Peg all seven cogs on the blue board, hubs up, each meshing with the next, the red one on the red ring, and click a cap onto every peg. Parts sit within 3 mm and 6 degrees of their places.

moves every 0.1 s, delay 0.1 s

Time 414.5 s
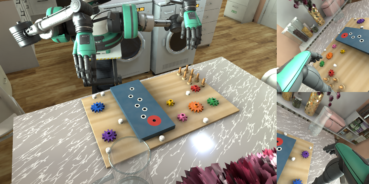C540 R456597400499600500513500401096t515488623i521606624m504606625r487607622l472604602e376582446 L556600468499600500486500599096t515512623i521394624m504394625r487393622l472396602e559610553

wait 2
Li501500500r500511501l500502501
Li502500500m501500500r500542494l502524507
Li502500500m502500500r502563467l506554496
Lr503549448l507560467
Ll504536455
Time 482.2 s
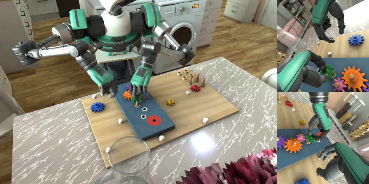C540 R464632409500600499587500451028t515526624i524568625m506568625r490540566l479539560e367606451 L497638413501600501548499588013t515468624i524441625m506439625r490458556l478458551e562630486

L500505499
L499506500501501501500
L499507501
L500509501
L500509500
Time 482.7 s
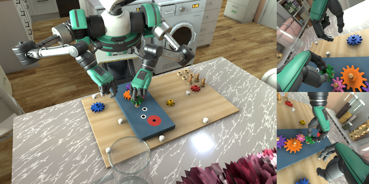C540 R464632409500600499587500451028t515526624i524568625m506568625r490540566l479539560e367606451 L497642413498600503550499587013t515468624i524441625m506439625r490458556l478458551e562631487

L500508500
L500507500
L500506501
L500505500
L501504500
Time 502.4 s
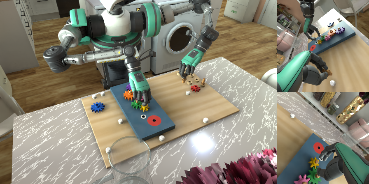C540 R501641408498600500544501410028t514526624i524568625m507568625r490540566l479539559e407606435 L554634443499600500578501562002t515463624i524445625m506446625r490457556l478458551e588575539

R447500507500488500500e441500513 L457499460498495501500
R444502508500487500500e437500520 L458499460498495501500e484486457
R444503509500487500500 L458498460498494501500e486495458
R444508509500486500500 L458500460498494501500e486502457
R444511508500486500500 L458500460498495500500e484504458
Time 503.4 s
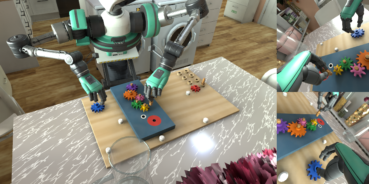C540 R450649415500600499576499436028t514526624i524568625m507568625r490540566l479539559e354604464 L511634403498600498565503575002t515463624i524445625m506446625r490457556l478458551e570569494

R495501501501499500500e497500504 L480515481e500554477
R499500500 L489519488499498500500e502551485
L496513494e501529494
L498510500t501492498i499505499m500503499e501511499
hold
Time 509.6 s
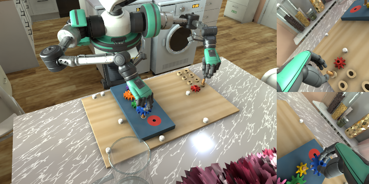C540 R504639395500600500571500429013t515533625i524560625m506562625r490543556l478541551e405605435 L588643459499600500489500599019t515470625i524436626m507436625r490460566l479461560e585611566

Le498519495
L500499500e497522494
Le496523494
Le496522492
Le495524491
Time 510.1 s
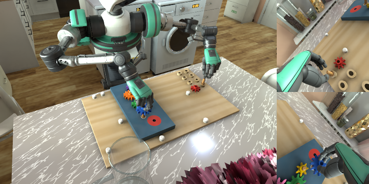C540 R504639395500600500571500429013t515533625i524560625m506562625r490543556l478541551e405604435 L588643459500600500489500599019t515470625i524436626m507436625r490460566l479461560e584620564

Rt499513496i499495498m500492497 Le493527489
L500499500e492529486
Le490530484
L500500500500499500500e488531481
L500499500e487530479
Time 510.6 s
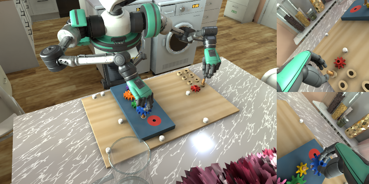C540 R504639395500600500571500429013t514533625i524560625m506562626r490543556l478541551e405605435 L588643459499600500489500599019t515470625i524436626m507436625r490460566l479461560e580634558

Le488525480
hold
L500499500
hold
hold
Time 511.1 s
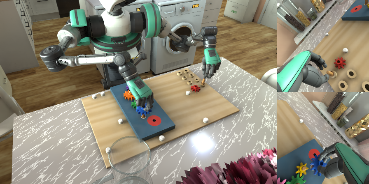C540 R504639395500600500571500429013t514533625i524560625m506562626r490543556l478541551e405604435 L588643459499600500489500599019t515470625i524436626m507436625r490460566l479461560e576644551

hold
R500502500500498501500 L500505500
R500504500500496501500 L499510500
R500505500 L499513500
R499505500 L499512501
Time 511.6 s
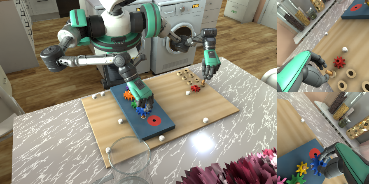C540 R504640395499600500573501432013t514533625i524560625m506562626r490543556l478541551e405605435 L588646459499600500488500599019t515470625i524436626m507436625r490460566l479461560e575645551

R499507501 L500509501
R500509501 L500506500t500496500i500504500m500503500
R500510500 L500504500t500494500i500507500m500505500
R500509500 L500503500t500494500i500507500m500505500
R500507500 Lt500494500i500507500m500505500
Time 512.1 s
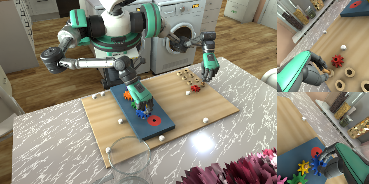C540 R504644395499600500573501432013t514533625i524560625m506562626r490543556l478541551e405607435 L588650459499600500489500599011t515466625i524441626m507440625r490460566l479461560e573647553

R500505500500499500500 Lt500495500i500507500m500505500
R500505500 Lt500500499i500504499m500503500
R500505501 Lt500494498i499504498m500502499r500500499l500500499
Rt501513496i499496499 Lt501488496i498504497m499504497r500500497l500500498
Lt502485495l501500497
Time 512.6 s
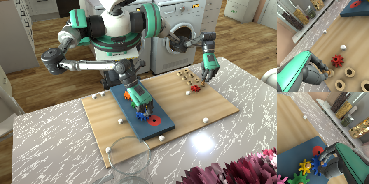C540 R504647395499600500574501433013t514533625i524560625m506562626r490543556l478541551e405608435 L588650459499600500488500599003t514465625i524449626m507443626r490460566l479461559e573647553

Lt502489497i499502498r500500497
Lt502492498m500505498r500500497l501499497
Lt501493498i499504499r500500497
Lt501492497i499505498m500506497r500500497l500500498
Lr500500497l500500498
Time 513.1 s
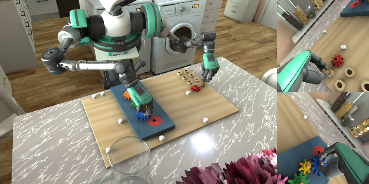C540 R504647396499600500574501433013t515533625i524560625m506562626r490543556l478541551e404609435 L588650459499600500488500599002t515461624i524446626m506442625r491460561l479460555e573647553

R499501500t500507498i499497499m500495498 L500497500t501491497l500500498
R499503500t500501500i500499500m500499500 L500492500r499499498l500499498
R500504500t500499500i500501500m500501500 L499486500m500506498
Rt500499500i500502500m500502500 L498480499t501490497r500499498l500499499
Rt500499500i500503500m500502500 L495480495500501500500m500507497r500499499l500499499
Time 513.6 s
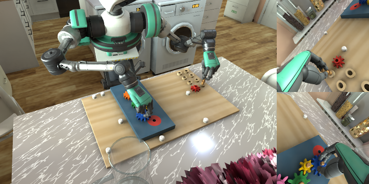C540 R504649395499600500574501433016t515531625i524561625m506563626r490543556l478541551e404609435 L587646459499600500488500599002t515461624i524447625m506442625r490459558l479460552e574646552

Rt500498500i500503500m500503500 L487487488
R500497500t500494500i500506500m500505500r500498502l500499502 L477494478500501500500r500498499l500499499e509492484
R500492500m500504499r500498506l500499503 L468498470499502500500e509492478
R499486500t500497499m500502499r500500505l501497504 L463499465499503499500t501489496m500508496e509491473
R498484501r500500503l501499505 L461500463499503499500e507492468
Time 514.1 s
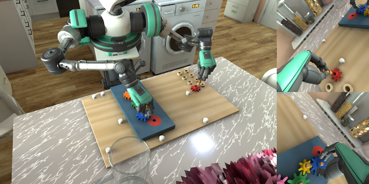C540 R504647395499600500574501433028t514525625i524568625m506569625r490541560l478540554e404609435 L577641449500600500491500600001t515461624i524447625m506442625r490457556l478458551e579641544

R494485504500499500500r500500502 L460499462498503500500e502497462
R486492509500496500500r500500502l500501503 L460500462498503500500e495503458
R475497515501494500500r500500502l500500502 L459500462498503500500
R464499521501491500500r500500502 L459499462498503500500
R457500526500489500500r500500502e453500514 L459499463499503500500
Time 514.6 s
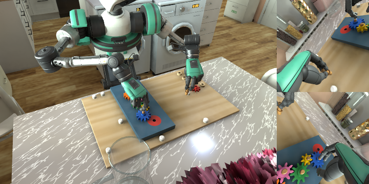C540 R497642400499600500578501437028t515525624i524568625m506569625r490541564l478539559e398607436 L557641429501600499496501600001t515461624i524447625m507442625r490457556l478458551e579639524

R455500528500488500500 L459499463499503500500
R454500529501488500500r500499501 L459499462498503500500
R454503529501488500500r500499501 L460500462498503499500
R454505528501487500500 L460500462498503499500
R454508528501487500500 L459500462498503500500
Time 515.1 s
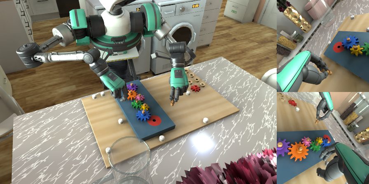C540 R473643414499600499590500455028t515525624i524568625m506569625r490540566l478539559e373607446 L536641410503600498501502600001t515461624i524447625m507442625r490457556l478458551e569640501

R454511528501488500500 L460499463498503500500
R455515528501488500500 L462499465
R456516527501488500500 L468500471499502499500
R458514526500489500500 L477501479499502500500
R464510522500491500500 L487501488
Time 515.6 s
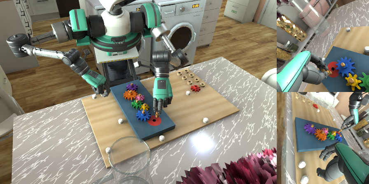C540 R449649429500600499597500476028t515525624i524568625m506569625r490540566l478539559e352605467 L518641392504600497506503600001t515461624i524447625m507442625r490457556l478458551e554636484

R475506516501493500500 L494500495
R485504509501496501500 L498500499499500500500
hold
L500500500
hold
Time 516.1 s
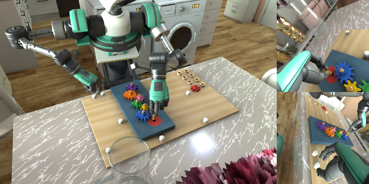C540 R440652435499600499599501485028t515525624i524568625m506569625r490540566l478539559e345600480 L515641390503600496506504600001t515461624i524447625m507442625r490457556l478458551e551635482

hold
L500501501500500499500
L500503500501500498500
L500504500
L500503500
L500502500
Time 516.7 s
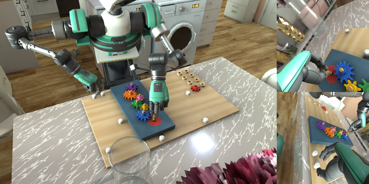C540 R440652434499600499599501484028t515525624i524568625m506569625r490540566l478539559e345600480 L515642390505600497506503600001t515461624i524447625m507442625r490457556l478458551e551635482

L500502500
L500502501
L500503501
L500503500
L500503500
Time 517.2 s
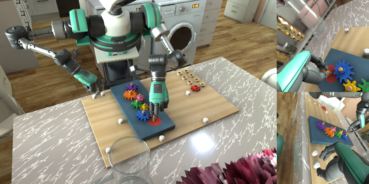C540 R440652434499600499599501484028t515525624i524568625m506569625r490540566l478539559e345600480 L515644390505600497506503600001t515461624i524447625m507442625r490457556l478458551e551636482

hold
hold
hold
L500504500t500489496i499503499m499509496
L500509500t500492497i499502499m499507497
L500509501t500497499i500501500m500502499
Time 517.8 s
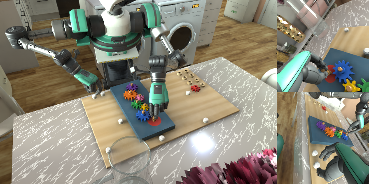C540 R440652434499600499599501484028t515525624i524568625m506569625r490540566l478539559e345600480 L515645390505600497506503600001t515461624i524447625m507442625r490457556l478458551e551636483

L500505501t500501500i500499500m501499500
Lt500501500i500499500m501499500
L500500500t500502500i500498500m500498500
L500495500t500502500i500497500m500498500
L500489500t500506500i500492500m500495500r500501501l500501501
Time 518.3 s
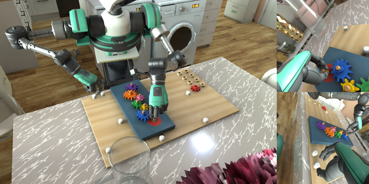C540 R440652434499600499599501484028t515525624i524568625m506569625r490540566l478539559e345600480 L515648390505600497506503600006t515464624i524445625m507440625r490457556l478458551e551638484

L501483501i500492500m500495500r500501502
L502481503m500498500r500502506l500501504
L509486509t500502500i499497500r500501504l501503505
L517495517501500500500t500503500i499497500m499499500l501501506
L527502527t500505500i500495500m499496500r500502503
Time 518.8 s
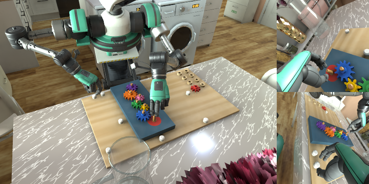C540 R440652434499600499599501484028t515525624i524568625m506569625r490540566l478539559e345600480 L517641392505600497506503600018t515469624i524437625m507435625r490459561l478460555e552635483

L534504534501500501500i500496500r500502503l500500503
L537505538m500498500r500501503
L538505538501500501500
L538506538
L538507538502500501500r500499501e528501544
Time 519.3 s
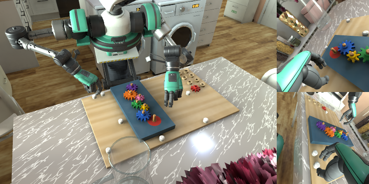C540 R440652434499600499599501484028t515525624i524568625m506569625r490540566l478539559e345600480 L534643409504600497506503600027t515474624i524432625m506432625r491461565l478461559e566641499

L538507539e527498546
L538506539501500501500
L538506538501500501500
L538505538502500501500
L538504538502500501500
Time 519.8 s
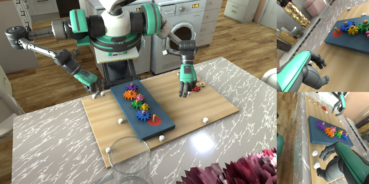C540 R440652434499600499599501484028t515525624i524568625m506569625r490540566l478539559e345600480 L553646428502600498506502600027t515474624i524432625m506432625r491460566l479461559e579640524

L537503538e507492548
L536503536501500501500e500497543
L533503533e495503535
L525502525
L516502516
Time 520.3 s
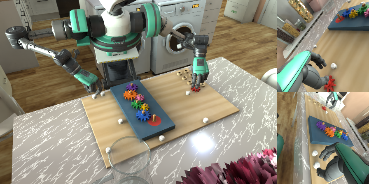C540 R440652434499600499599501484028t515525624i524568625m506569625r490540566l478539559e345600480 L572648447500600499506501600027t515474624i524432625m506432625r491460566l479461559e581638547

L508500507501500500500
hold
hold
hold
L500505500
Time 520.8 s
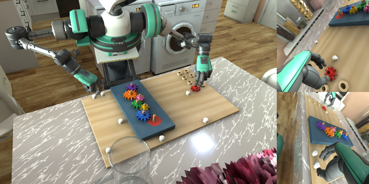C540 R440652434499600499599501484028t515525624i524568625m506569625r490540566l478539559e345600480 L576649452500600500506500600027t515474624i524432625m506432625r491460566l479461559e580639551

L500511500
L500514500
L500512501
L500509501
L500506500t500498500i500502500m500503500
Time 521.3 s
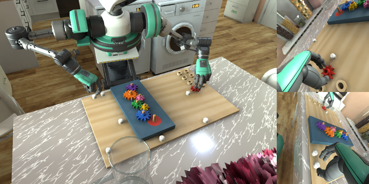C540 R440652434499600499599501484028t515525624i524568625m506569625r490540566l478539559e345600480 L576654452500600500506500600027t515474624i524432625m506432625r491460566l479461559e578641552

L500504500t500496500i500505500m500505500
L500503500t500496500m500505500
Lt500496500i500505500m500505500
Lt500497500i500505500m500505500
Lt500497500i500505500m500506500
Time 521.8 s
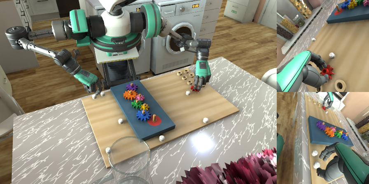C540 R440652434499600499599501484028t515525624i524568625m506569625r490540566l478539559e345600480 L576656452500600500506500600017t515470624i524438625m506438626r491460566l479461559e577642553

Lt500498499i500501499m500501499
Lt501493498i499502499m500502498r499500499l500500499
L500499500t501488496i499504498m500504497r500500497l501500497
L500494500t501487496i499505498m500505497r500500497
L499487499i499506498m500506498r500500497l501499497
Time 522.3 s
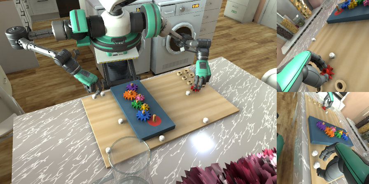C540 R440652434499600499599501484028t515525624i524568625m506569625r490540566l478539559e345600480 L576656452500600500506500600014t515468624i524439625m506440625r490460563l479461557e577641552

L495477495500501500500t501489497r500500497
L489469489500502500500r500500497l500500498
L479466479500503500500r500500497l500500498
L470471470500504501500e515478461
L465481464500505501500r500499498l500499498e506489453
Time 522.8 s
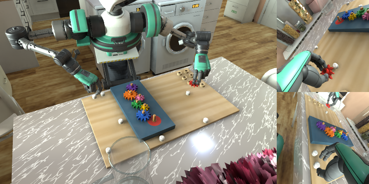C540 R440652434499600499599501484028t515525624i524568625m506569625r490540566l478539559e345600480 L570642445500600501510499600014t515468624i524439625m506440625r490460559l479460554e583634545

L462490461500506501500e496502448
L460496459499506500500
L459499459499506500500t500489497r499499499l500499499
L459500460499506500500
L460500460499506500500
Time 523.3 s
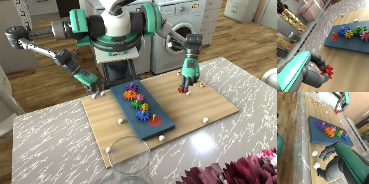C540 R440652434499600499599501484028t515525624i524568625m506569625r490540566l478539559e345600480 L550638425500600502520498598014t515468624i524439625m506440625r490459557l478459552e581633518

L460500460499506500500r500499499l500499499
L460500459499506500500
L459500459499505501500
L459500460499505501500
L461500462499506500500
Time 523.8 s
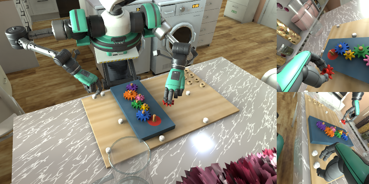C540 R440652434499600499599501484028t515525624i524568625m506569625r490540566l478539559e345600480 L530638404500600502529498596014t515468624i524439625m506440625r490458556l478458551e568633495

L464500465498506500500
L472500473498504500500
L482501483499502500500
L491501492
hold
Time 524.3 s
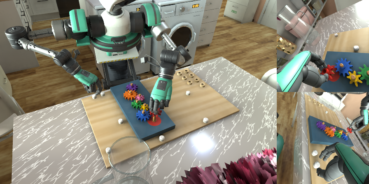C540 R440652434499600499599501484028t515525624i524568625m506569625r490540566l478539559e345600480 L516638390501600501536499593014t515468624i524439625m506440625r490458556l478458551e556629481

hold
hold
R500505500 L500502500499503500500
R500510501 L500504499498505500500
R500513501 L500506499
R500512500 L500506500
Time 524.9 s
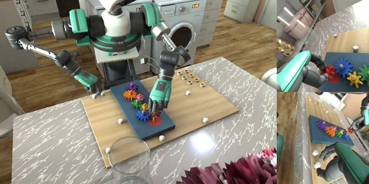C540 R440654434499600499599501484028t515525624i524568625m506569625r490540566l478539559e345600480 L516639390501600499539500592014t515468624i524439625m506440625r490458556l478458551e555629481

R500509500 L500507500
R500506500t500502500i500497500m500498500 L500508500
R500504501t500504500i500495500m500496500 L500509501
R500503501i500495500m500496500 L500509501
Rt500503500i500495500m500496500 L500508500
